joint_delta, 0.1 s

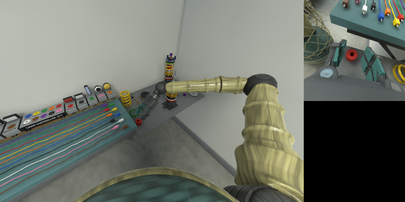R joints 98 49 72 115 138 50 -73, 593 -25 809, -31 70 -65, 91 42 1, 54. Torso joints 487. Base. Camera 132 -17 1342, 73 -14 -67, -19 -98 0

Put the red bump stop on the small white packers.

R487488492504487477503500
